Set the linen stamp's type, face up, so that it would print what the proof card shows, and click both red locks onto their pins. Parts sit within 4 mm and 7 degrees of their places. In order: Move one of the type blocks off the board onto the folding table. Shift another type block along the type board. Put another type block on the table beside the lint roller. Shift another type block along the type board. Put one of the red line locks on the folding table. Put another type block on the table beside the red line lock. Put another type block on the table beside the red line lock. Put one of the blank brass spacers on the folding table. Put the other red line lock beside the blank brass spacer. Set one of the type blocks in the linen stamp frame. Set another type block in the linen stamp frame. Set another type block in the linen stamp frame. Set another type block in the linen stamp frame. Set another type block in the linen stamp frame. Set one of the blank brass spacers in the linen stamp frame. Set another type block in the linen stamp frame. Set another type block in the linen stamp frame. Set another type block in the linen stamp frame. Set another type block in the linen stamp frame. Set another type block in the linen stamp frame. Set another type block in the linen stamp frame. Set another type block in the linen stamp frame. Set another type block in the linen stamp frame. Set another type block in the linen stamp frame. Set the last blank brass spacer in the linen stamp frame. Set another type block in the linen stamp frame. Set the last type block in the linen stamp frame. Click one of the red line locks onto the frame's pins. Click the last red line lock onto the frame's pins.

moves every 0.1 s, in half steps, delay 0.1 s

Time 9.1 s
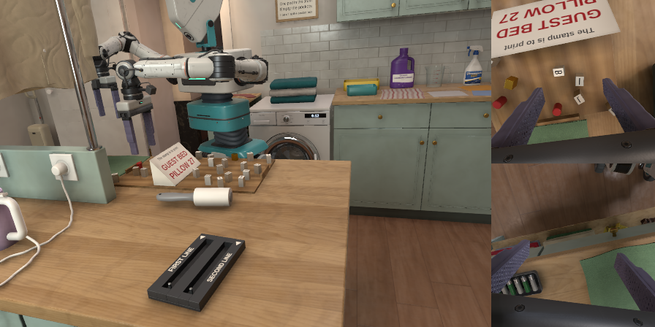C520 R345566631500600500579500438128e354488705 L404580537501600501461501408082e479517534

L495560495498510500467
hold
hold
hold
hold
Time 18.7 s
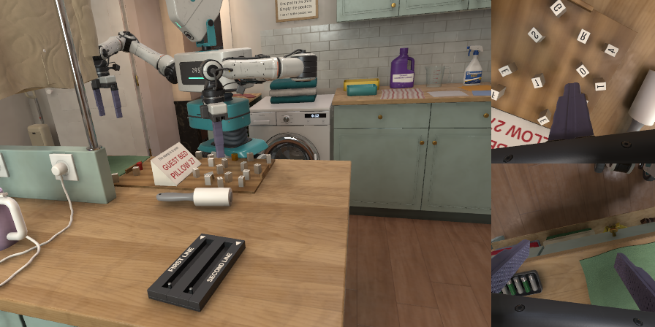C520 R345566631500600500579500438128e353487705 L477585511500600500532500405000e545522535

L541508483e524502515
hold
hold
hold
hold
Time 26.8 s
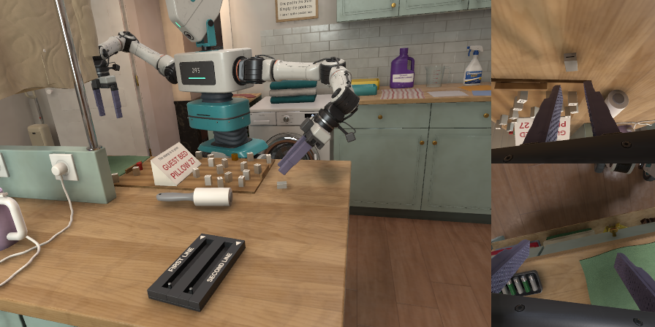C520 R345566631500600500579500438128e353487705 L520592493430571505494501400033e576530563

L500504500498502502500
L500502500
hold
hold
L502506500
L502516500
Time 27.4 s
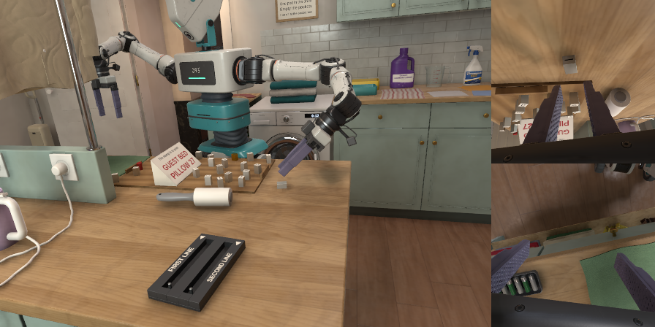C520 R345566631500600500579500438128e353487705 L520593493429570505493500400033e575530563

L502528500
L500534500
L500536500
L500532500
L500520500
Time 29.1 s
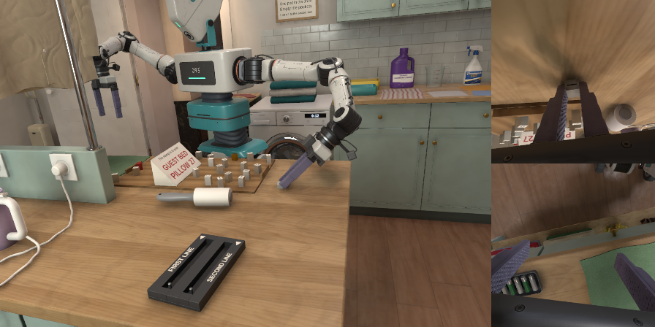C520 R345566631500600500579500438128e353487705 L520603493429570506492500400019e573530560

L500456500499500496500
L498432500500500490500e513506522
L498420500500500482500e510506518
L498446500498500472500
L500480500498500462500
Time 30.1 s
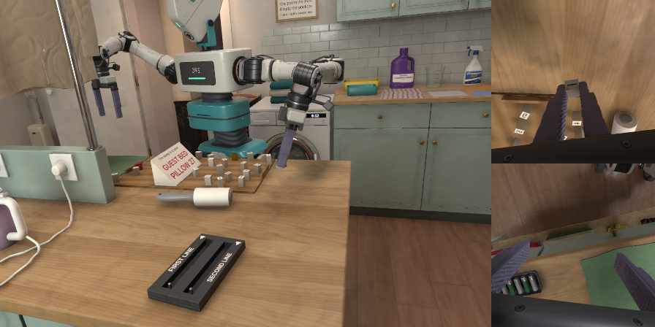C520 R345566631500600500579500438128e353487705 L520587493478598501493500400019e571528557

L498500500496500454500
L500500500496502454500
L500500500499502455500
L498500500499500455500
L498500502496500454500
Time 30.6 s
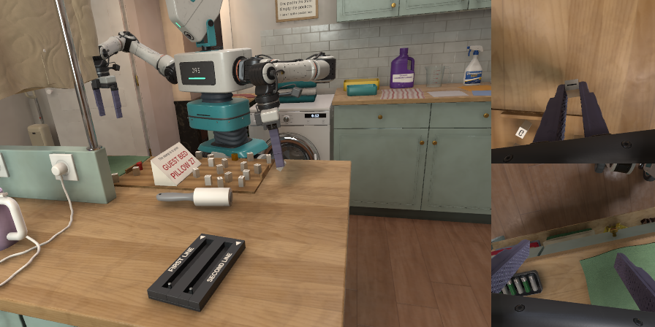C520 R345566631500600500579500438128e353487705 L519587493521598499492500400019e560525545

L500500500496500454500e442488457
L500500500497500456500
L498500500497500456500
L498506500497500458500
L500534500497500466500
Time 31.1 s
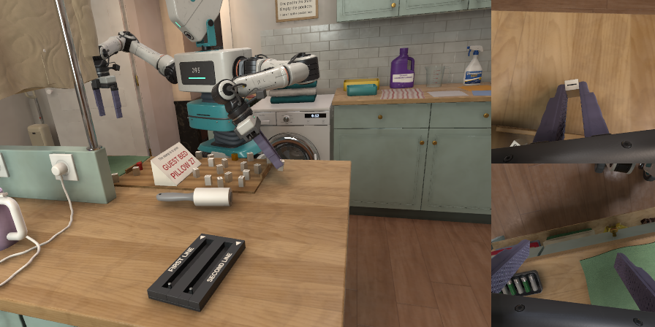C520 R345566631500600500579500438128e353487705 L519588493557582496492500400019e546524536

L500564500499500474500e444518477
L500566500499500484500
L500550500499500494500
L500530502
L500514500500500500512
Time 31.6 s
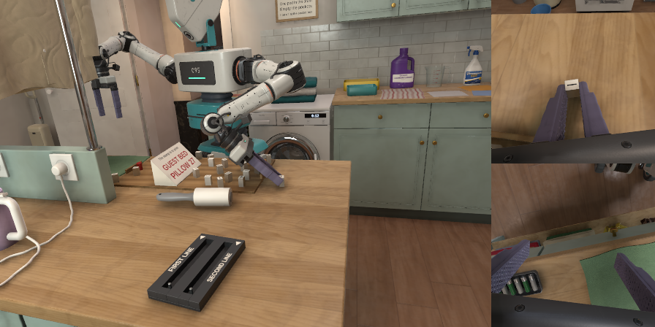C520 R345566631500600500579500438128e353487705 L519601493571570495493500400019e534528530

hold
hold
hold
hold
hold
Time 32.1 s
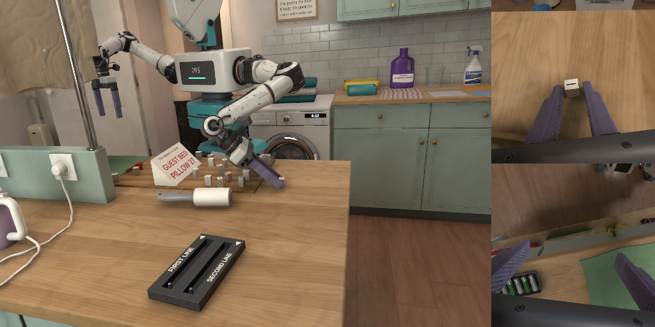C520 R345566631500600500579500438128e353487705 L519602493571570495493500400031e533529530

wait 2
L500480500
Re500500502 L498458500e509476502
L495444503500500502500e509464504
L487442507501502504500e505462503
L463464518504502507500e489470498
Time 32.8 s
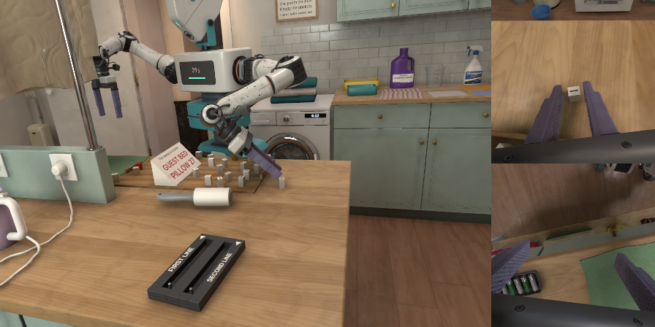C520 R345566631500600500579500438128e353487705 L517592494569572494491500400031e535522531

L437488530504502511500e474478493
L410498539506504517500e463474491
L391500548507506521500e457478491
L384500551507508523500e455488491
L383498554509508525500e451488492
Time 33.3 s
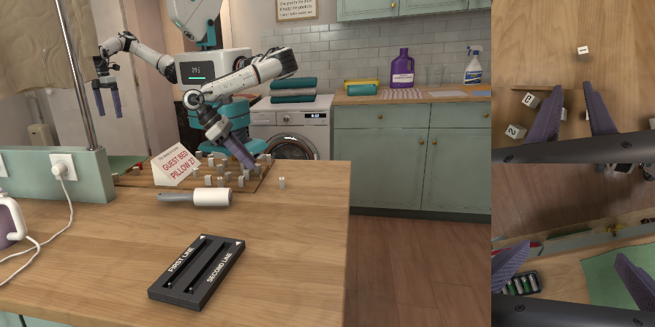C520 R345566631500600500579500438128e353487705 L496590504558581495487503401031e527517529

L383482554509508525500e450470496
L380464552508508527500e451464500
L381454554505508525500e453472502
L383450554505508525500e451478502
L382460552505508525500e447482503
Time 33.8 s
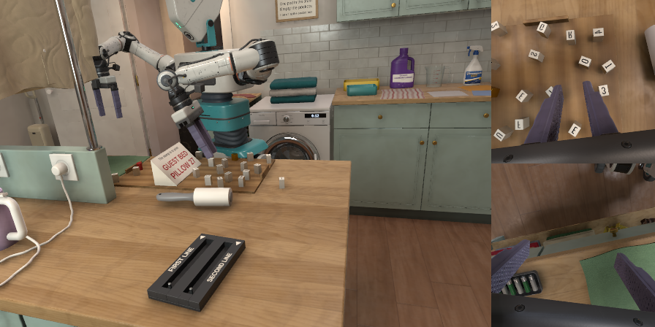C520 R345566631500600500579500438128e353487705 L463582519538593496478505403031e514510528

L382474552505508525500e446484505
L382488552505508525500
L382496552505508525500
L384500551503508526500
L388500550503508524500
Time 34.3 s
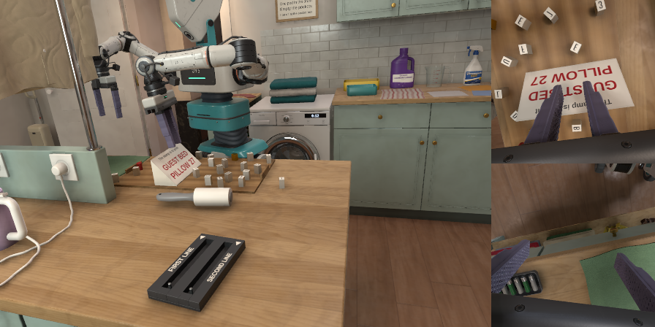C520 R345566631500600500579500438128e353487705 L431577533515599499469504405031e498507530

L407502542502508520500
L429508529501506516500
L459536517501504512500
L483566508
L496570501
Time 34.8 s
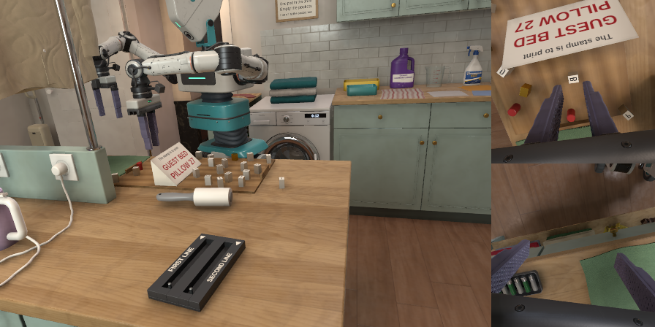C520 R345566631500600500579500438128e353487705 L412582542501600500464500407031e486511532

L500552500
L500528500
hold
hold
hold
L500514500
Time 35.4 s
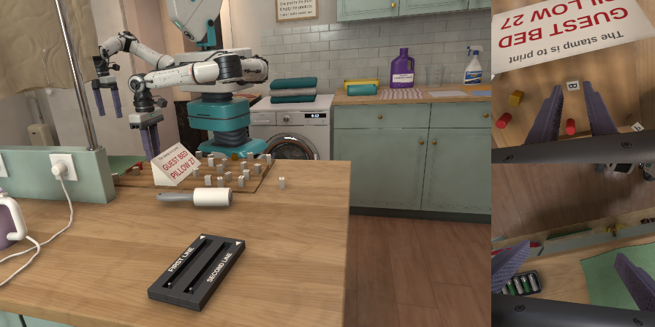C520 R345566631500600500579500438128e353487705 L411591542500600500464500407031e485517531

L500528500
L502534500500498500500e500508500
L500532500
L500522500
L500512500
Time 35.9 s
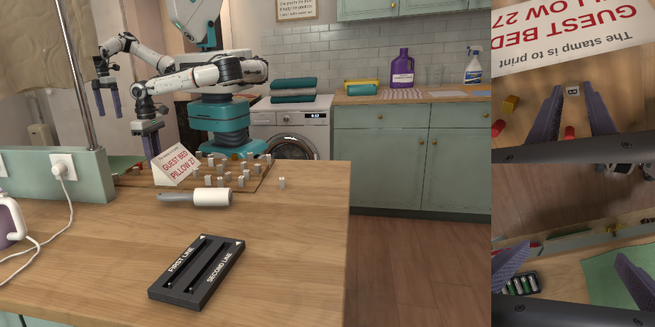C520 R345566631500600500578500438128e354488705 L411598542500600500464500407031e485520531

hold
hold
L500500500500500500469
hold
hold
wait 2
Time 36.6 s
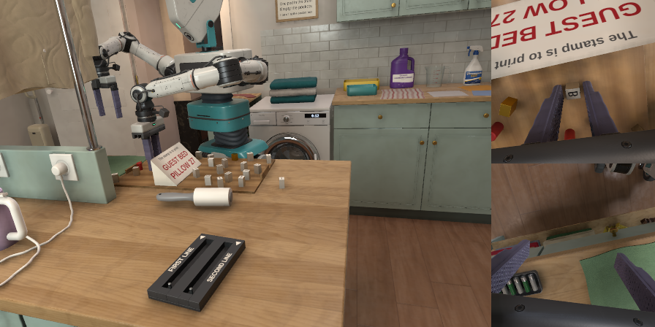C520 R345566631500600500579500438128e354488705 L411600542500600500464500407031e485520531

hold
hold
hold
L500480500
L500456500
L500428500
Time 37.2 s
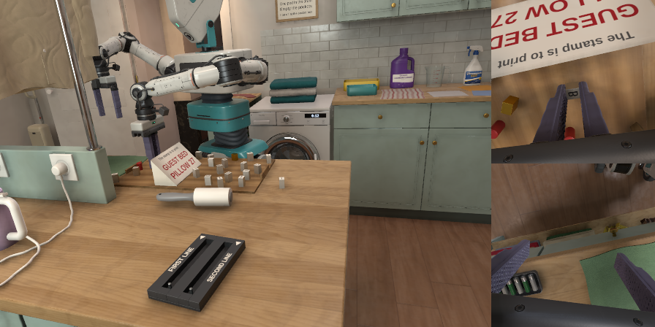C520 R345566631500600500579500438128e354488705 L411597542500600500465500407019e485520531

L502412500
L502408500500498500500e505456505
L509420496502492500500e509458504
L532452485502474500500e532470497
L556486474500452500500
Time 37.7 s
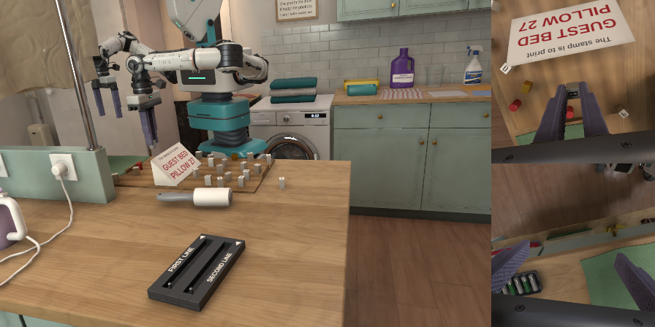C520 R345566631500600500579500438128e353487705 L413575541500600500469500405019e487510532

L583500460500426500500
L606500451500408498500
L615500447502400498500
L615506447502398500500e613504503
L614532447500400498500e608512510
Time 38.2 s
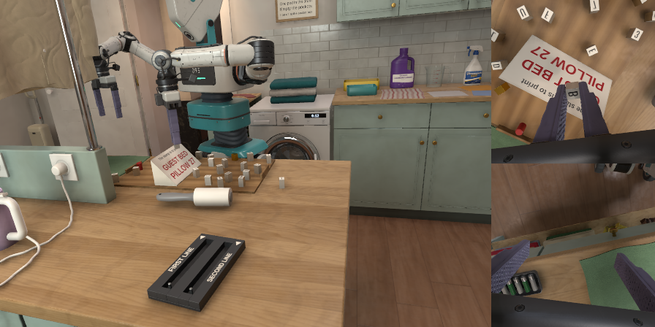C520 R345566631500600500579500438128e353488705 L439575529499600500546501411019e511509529

L605560453500408498500
L580582465500428498500
L554590474500452500500
L528576486500476500500
L509554496500492500500
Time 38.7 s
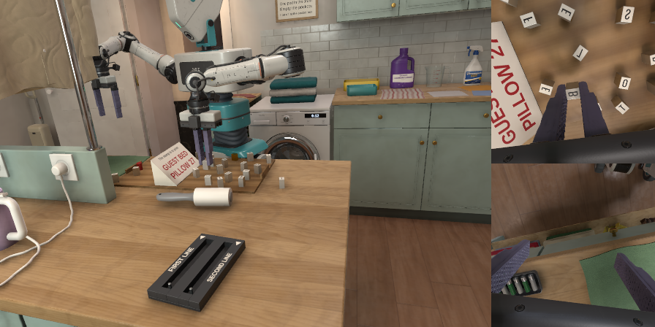C520 R345566631500600500579500438128e353487705 L461594519500600500591500459019e534517531

L500530500
L498516500
hold
hold
L500500500500500500510
L500500500500500500508
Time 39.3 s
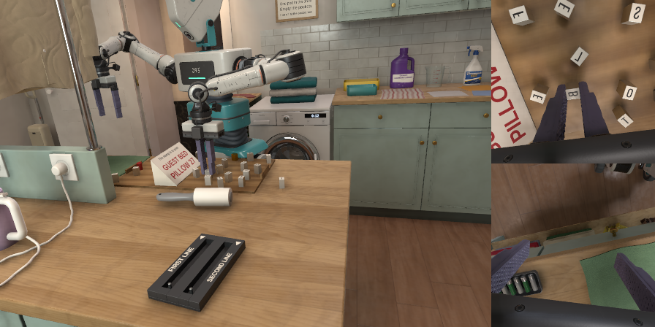C520 R345566631500600500579500438128e353487705 L461600519500600500592500460019e535520531

hold
hold
hold
hold
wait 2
L502482500
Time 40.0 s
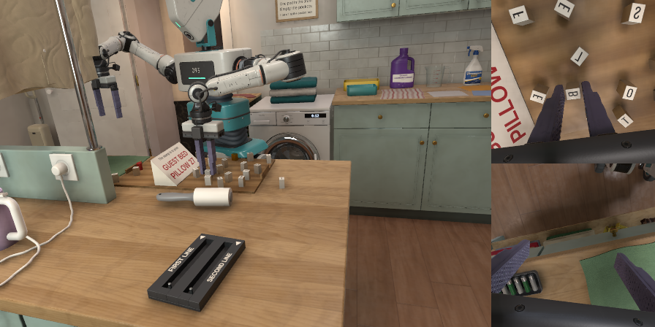C520 R345566631500600500579500438128e353487705 L461600519500600500592500460027e535520531

L498458500e498478502
L486432501500504500500
L472418502498508502500
L444422506497516505500
L416438508497526507500
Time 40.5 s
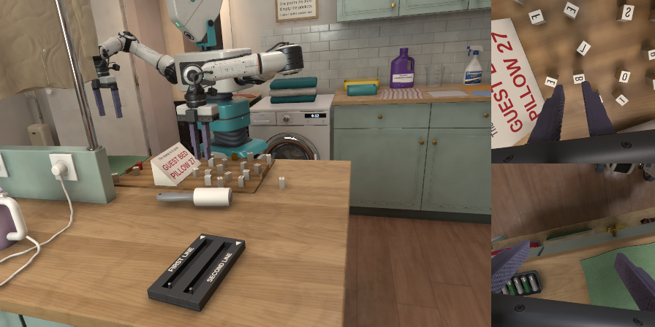C520 R345566631500600500579500438128e353487705 L457584519498600499590501456027e533515531

L394466510498534509500
L382490511496536509500e410486488
L378502512494538509500e405490494
L376500512492538512500
L376500512490538512500
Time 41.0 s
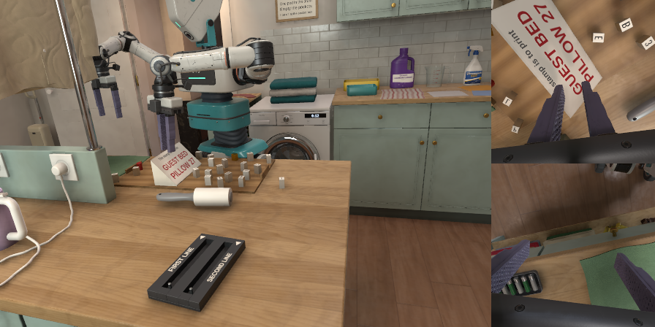C520 R345566631500600500579500438128e353487705 L427578522490599498571505429027e511510528

L375500510490538510500
L375500510490538510500e404504518
L377506510490536510500e405510524
L388532510490534510500e418522526
L404558508490530510500
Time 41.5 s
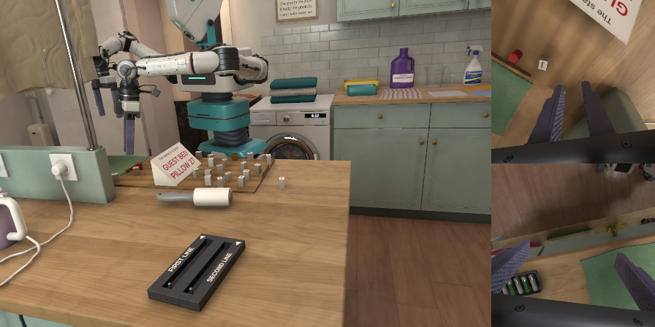C520 R345566631500600500579500438128e353487705 L393579526480598495541504409027e484512533

L431560502491520508500
L457548501493512506500
L481526498
hold
hold
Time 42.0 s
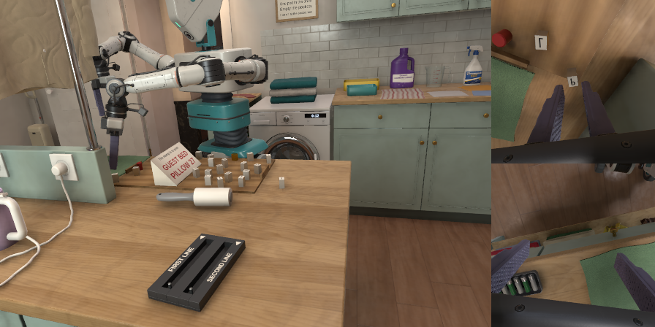C520 R345566631500600500579500438128e353487705 L379590527475597493528500404027e471520537

L500500500500500500500
L500500500
L500504500
L500516500
L500530500
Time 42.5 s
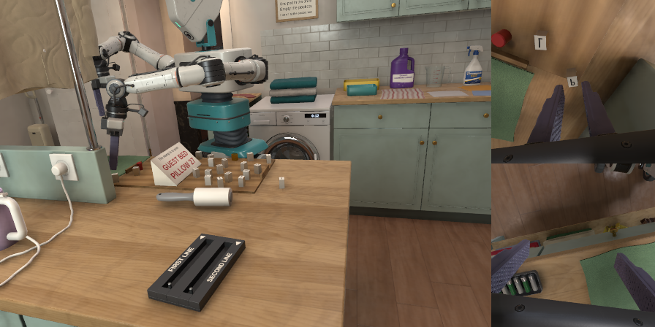C520 R345566631500600500579500438128e353487705 L379591527475597493528500404027e471520537

L500538500
L500536500
L500526500
L500514500
hold
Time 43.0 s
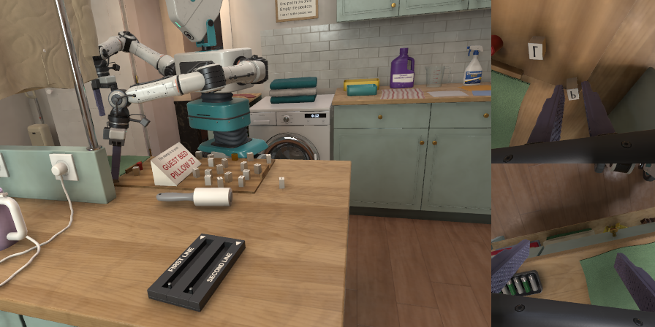C520 R345566631500600500579500438128e353487705 L379599527475597493528500404027e470524537

hold
L500500500500502500473
hold
hold
hold
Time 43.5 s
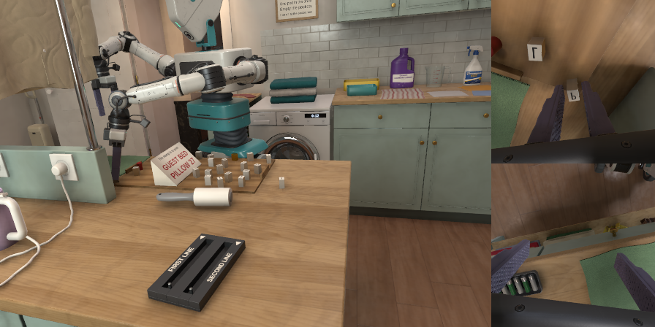C520 R345566631500600500579500438128e353487705 L379600527475597493527500404027e470525537

hold
hold
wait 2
L500478500
L503454497
L518426490500498500500e519458492
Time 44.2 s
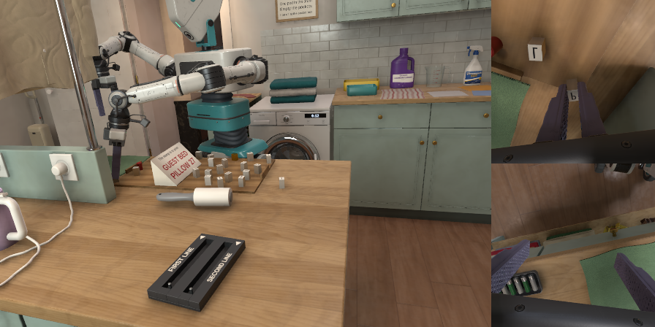C520 R345566631500600500579500438128e353487705 L379598527475597493527500404015e471524537

L541410479500496500500e542444485
L568408463500494500500
L594422450502492498500
L608452442502492498500
L614484441502492500500e605494476
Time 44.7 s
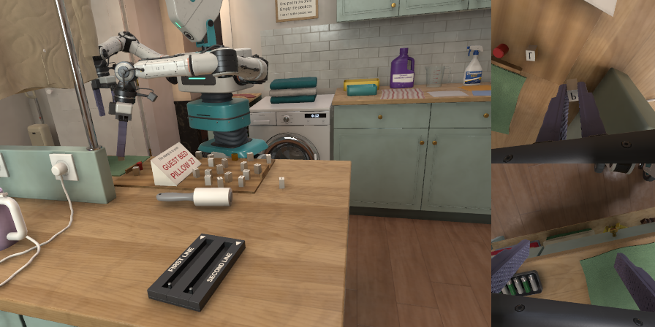C520 R345566631500600500579500438128e353488705 L393576519475597491532500405015e485512532

L618500438502492500500e609498483
L618502438500490498500
L616500439500490498500
L616502439500492498500
L616508439500492498500
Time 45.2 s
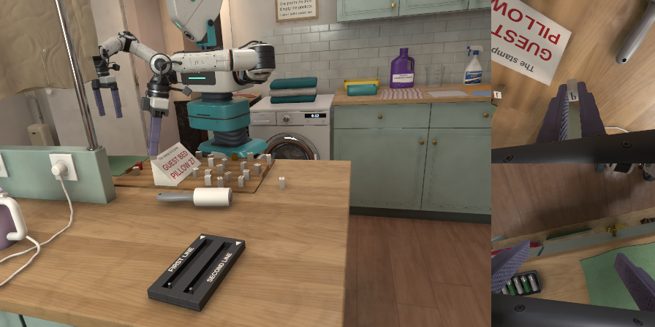C520 R345566631500600500579500438128e353487705 L425574502476597490539500408015e514513528

L616516439500490500500e585516515
L616530439500490500500e577514518
L616538439500490498500
L615534437500490498500
L615522437500492500500
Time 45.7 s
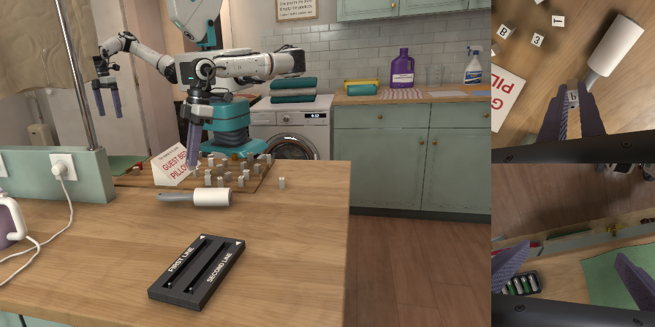C520 R345566631500600500579500438128e353488705 L457580485477597488547500412015e537518532

L616510439500492500500
L612502441500490500500
L597500449500492498500
L577500459500494498500e514498509
L548502474498496498500e509496506
